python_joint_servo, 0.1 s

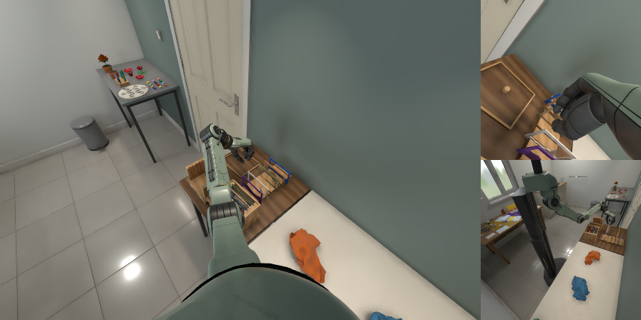R joints -29 41 65 -44 -92 49, 741 193 185, -4 -28 -96, 85 -52 12, 12, tips 19 41 149, 30 72 150, 8 71 150, -14 49 80. Torso joints 709. Base. Head 17 47. Camera 106 23 889, 65 19 -74, 29 -96 0
arm.servo_j([-0.501, 0.713, 1.130, -0.773, -1.599, 0.855])
arm.gripper.move(0.012)
arm.move_thumb(0.019, 0.041, 0.149)
arm.move_index(0.030, 0.072, 0.150)
arm.move_middle(0.008, 0.071, 0.150)
arm.move_ring(-0.014, 0.049, 0.080)
torso.move(0.709)
base.move(0.000, 0.000, 0.000)
head.move(0.292, 0.827)

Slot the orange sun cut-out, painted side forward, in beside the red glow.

arm.servo_j([-0.418, 0.718, 1.063, -0.816, -1.536, 0.784])
arm.move_thumb(0.019, 0.040, 0.149)
arm.move_ring(-0.014, 0.049, 0.079)
